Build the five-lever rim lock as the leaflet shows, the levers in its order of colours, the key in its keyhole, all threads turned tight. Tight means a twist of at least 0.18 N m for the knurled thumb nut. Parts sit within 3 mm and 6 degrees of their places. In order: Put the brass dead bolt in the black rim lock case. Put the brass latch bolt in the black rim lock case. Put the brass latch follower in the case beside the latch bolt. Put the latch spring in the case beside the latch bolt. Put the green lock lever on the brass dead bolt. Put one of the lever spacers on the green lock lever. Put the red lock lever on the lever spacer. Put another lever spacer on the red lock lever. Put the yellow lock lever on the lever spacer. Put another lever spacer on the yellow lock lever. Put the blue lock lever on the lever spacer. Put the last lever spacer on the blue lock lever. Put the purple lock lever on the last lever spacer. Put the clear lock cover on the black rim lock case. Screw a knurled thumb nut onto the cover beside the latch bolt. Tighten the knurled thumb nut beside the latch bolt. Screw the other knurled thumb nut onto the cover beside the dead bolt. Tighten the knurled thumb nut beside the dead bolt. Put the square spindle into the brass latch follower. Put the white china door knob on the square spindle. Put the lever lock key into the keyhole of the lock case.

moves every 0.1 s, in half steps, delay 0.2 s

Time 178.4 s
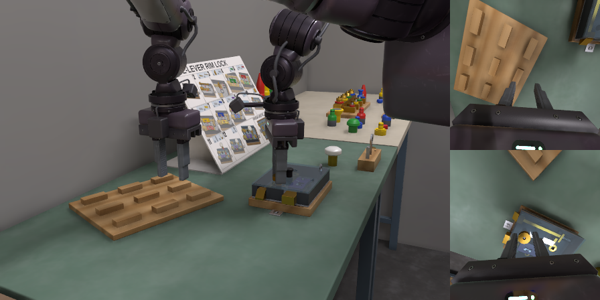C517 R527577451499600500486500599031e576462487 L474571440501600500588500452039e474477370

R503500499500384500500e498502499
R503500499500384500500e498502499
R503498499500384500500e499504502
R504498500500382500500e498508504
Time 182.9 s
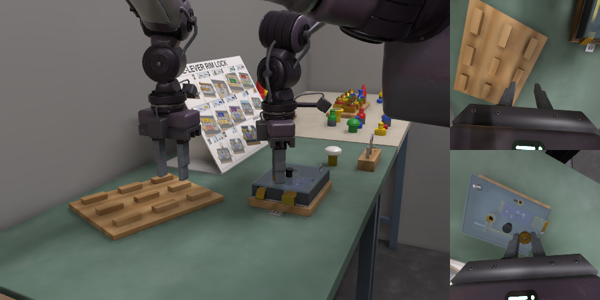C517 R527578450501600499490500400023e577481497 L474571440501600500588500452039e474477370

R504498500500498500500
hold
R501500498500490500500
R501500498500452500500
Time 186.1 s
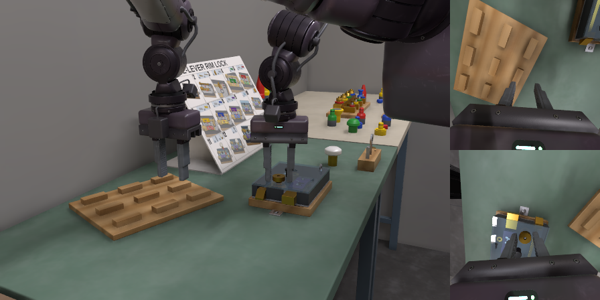C517 R527578451500600499402500520032e576463488 L474571440501600500588500452039e474477370

hold
hold
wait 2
R503498499500548500500
R503498499499596502500
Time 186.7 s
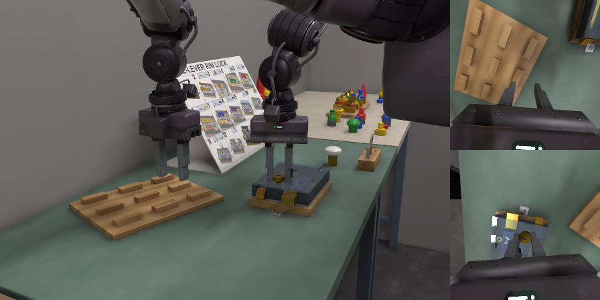C517 R527578451500600499402500520023e576463488 L474571440501600500588500452039e474477370

R502498501499612502500
R502498501500608500500
R502498501500582500500
R502498501500554500500
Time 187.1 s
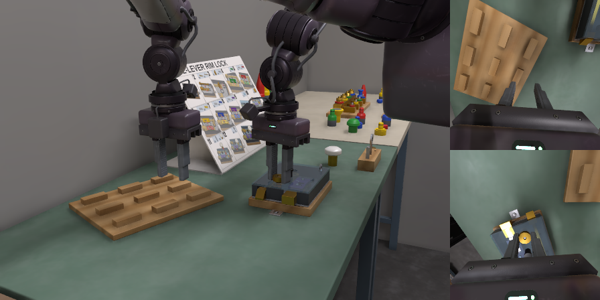C517 R527578451499600499436500577023e577469492 L474571440501600500588500452039e474477370

R501498503500540500500
R501498503500538500500
R501498503500538500500
R501498503500536500500
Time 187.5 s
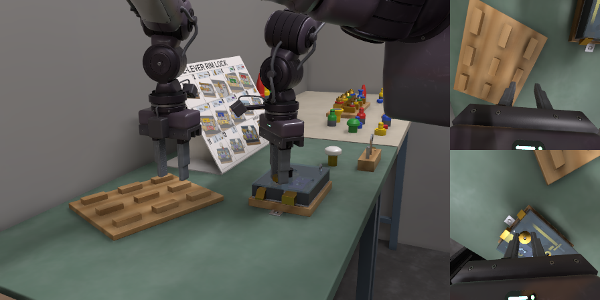C517 R527578450499600500473500596023e577473495 L474570440501600500588500452039e474477370

R501498503500536500500
R501498503500538500500
R501498503500538500500
R501498503502538501500
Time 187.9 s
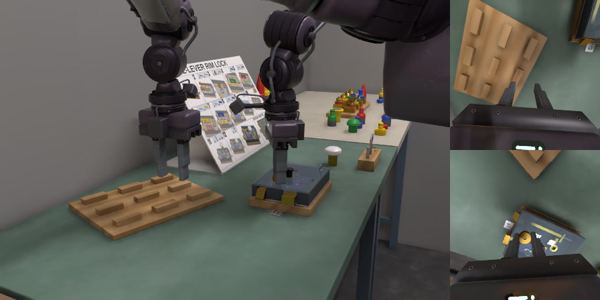C517 R527578450499600500501500600023e577476496 L474570440501600500588500452039e474477370

R501498503502538501500
R500498504500542500500
R502498505502568501500e499510502
R502498505502592501500e497498496
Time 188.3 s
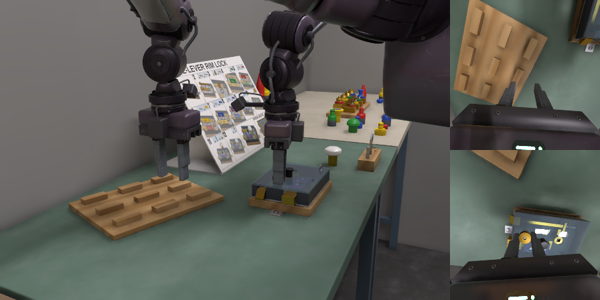C517 R527578450499600500530500595023e577479497 L474571440501600500588500452039e474477370

R502498505502580501500
R502498505502554501500
R502498505502540501500e497500496
R502498505502538501500e496486491
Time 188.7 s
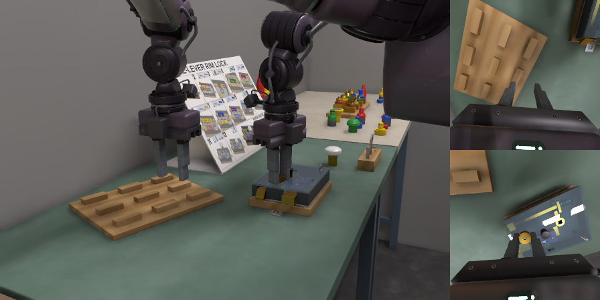C517 R527578450500600500577500564023e577481497 L474571440501600500588500452039e474477370

R504498506502538501500
R504498506502536501500e497500496
R504498506502536501500
R504498506502538501500e497502496
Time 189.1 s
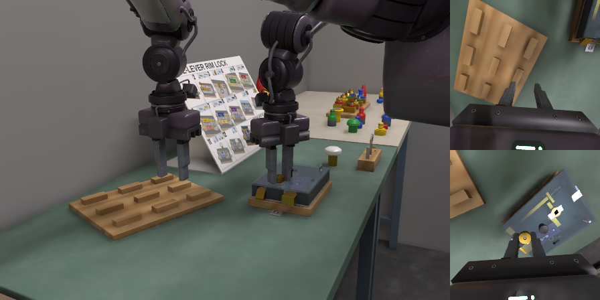C517 R527578450500600500592500539023e577480497 L474571440501600500588500452039e474477370

R504498506503538499500e496490494
R504498506503538499500e496488494
R504498506503538499500
R504498506501542498500
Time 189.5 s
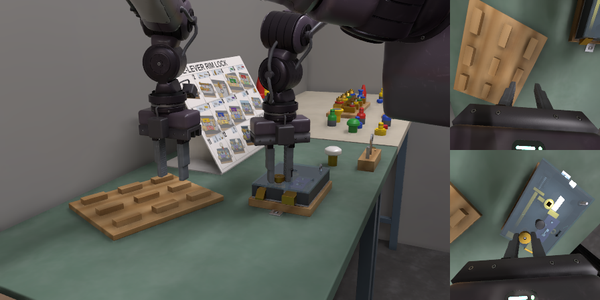C517 R527578450500600501599500512023e577480497 L474570440501600500588500452039e474477370

R503498499500494500500
hold
hold
hold
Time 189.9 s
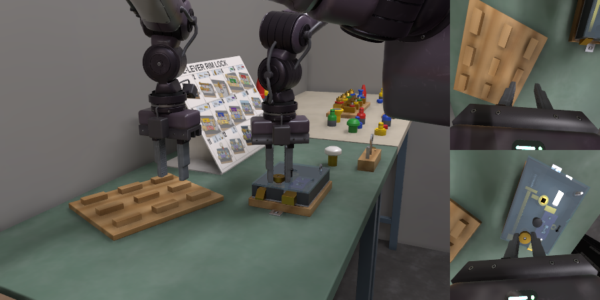C517 R527578450500600501600500502023e577480496 L474571440501600500588500452039e474477370

hold
R504498500500510500500
R504498500500522500500
R504498500500528500500
R504498500500532500500e499494497
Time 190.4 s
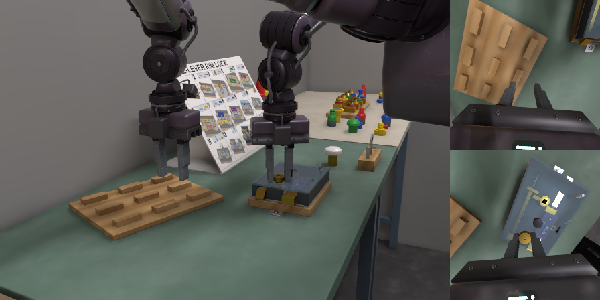C517 R527578450500600501600500500023e576480496 L474571440501600500588500452039e474477370

R504498500500532500500e496486491
R504498500500528500500
R504498500500520500500
hold
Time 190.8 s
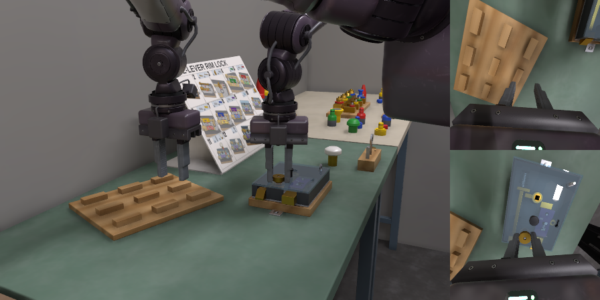C517 R527578450500600500598500479023e576479496 L474570440501600500588500452039e474477370

hold
R504498500500502500510
R504498500500502500506
hold
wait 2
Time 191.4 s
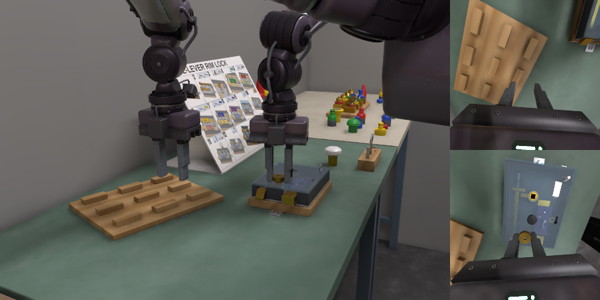C517 R527578450500600500596500472024e577480496 L474571440501600500588500452039e474477370

hold
R502496501
R502484501
R504470505
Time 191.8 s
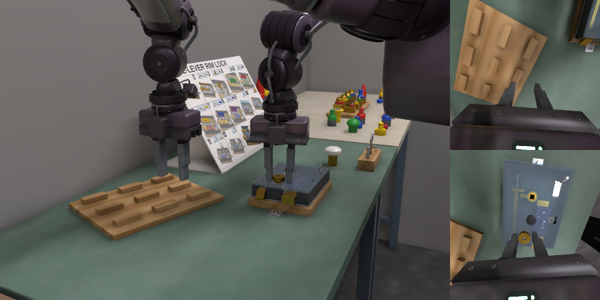C517 R527578450500600500596500471030e577480496 L474570440501600500588500452039e474477370

R518468523e521468515
R534474544500502500509e536452525
R551480571e555460542
R564486589500502500500e574478558
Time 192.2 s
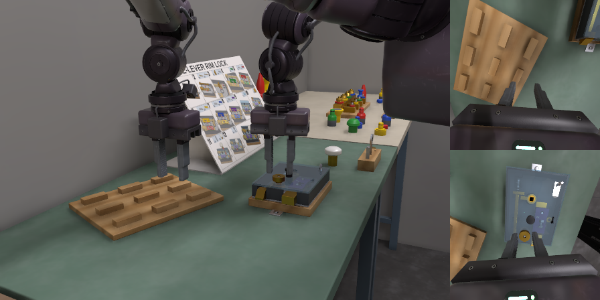C517 R528573452500600500596500471030e579476498 L474571440501600500588499452039e474477370

R571494597500504500500e587488563
R573498598500504500500e592490556
R574498596500504500500e596494549
R577498596500506500500e599496539
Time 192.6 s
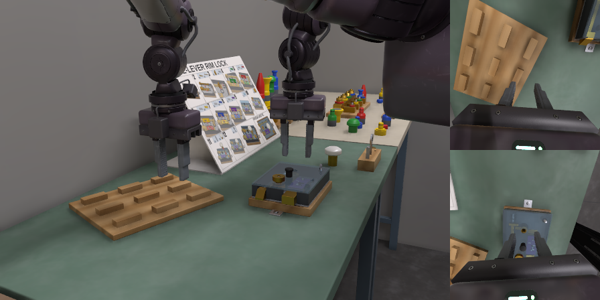C517 R541570471500600500595500469039e595469510 L474571440501600500588499452039e474477370

R580500593500506500500e601500531
R582502594501504498500e602504525
R583502592501506498500e600504515
R585502589502506501500e605504506
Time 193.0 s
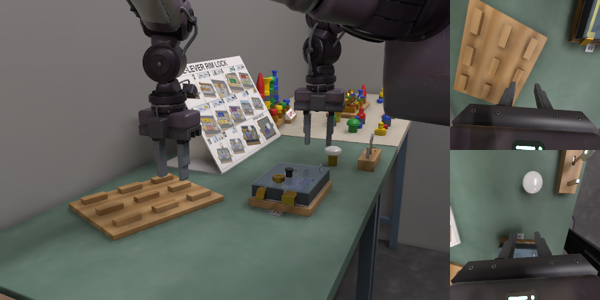C517 R557570492500600500594500465039e618468519 L474571440501600500588499452039e474477370

R586502587502504501500e601508500
R589504586500506500500e598514494
R588508583e590526490
R589512581501504498500e585538487
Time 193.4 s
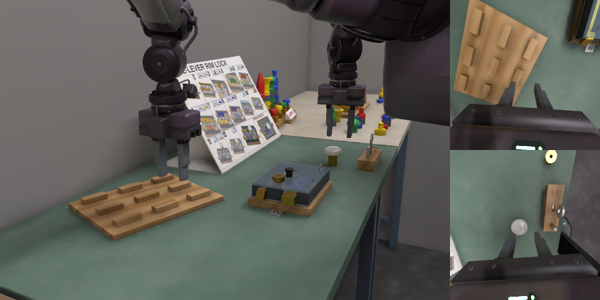C517 R576571512499600500592501462039e642469521 L474570440501600500588500452039e474477370

R590516580501504498500
R584524572501504498500
R567534557e539534489
R550542539502502501500e526532493
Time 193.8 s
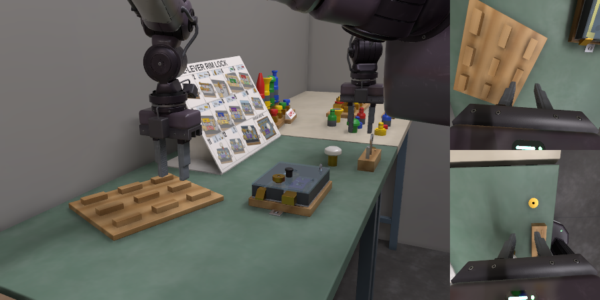C517 R595574531500600500591500458039e663477518 L474571440501600500588500452039e474477370

R526540520e504526500
R508530506e495520504
R501514498e491512504
R499502497e494500504
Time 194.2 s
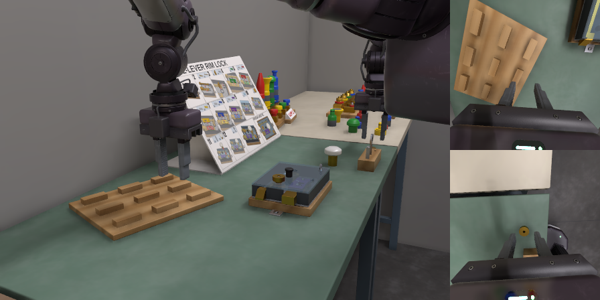C517 R606582540499600500590501457039e670483516 L474570440501600500588500452039e474477370

R499498497e496500503
Re494500504
hold
hold
